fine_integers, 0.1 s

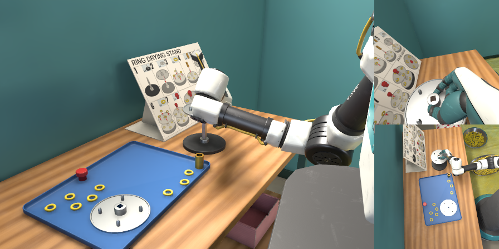R 468 -559 143, 62 -38 -68, -52 -85 0, 11, tips 15 29 124, 15 65 125, 7 45 63, -11 42 56, -22 42 51. Base. Camera 137 380 502, 36 -85 -39, -92 -39 0
46763,-55867,14316,25930,-7339,11321,1095,1479,2861,12381,1499,6459,12524,682,4453,6306,-1054,4246,5588,-2218,4203,5076,0,0,0

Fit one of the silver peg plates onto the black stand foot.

46684,-55815,13744,25794,-7242,11392,0,1917,6028,11022,2076,3315,11111,677,4409,6333,-1075,4270,5559,-2180,4200,5072,6,-14,-1
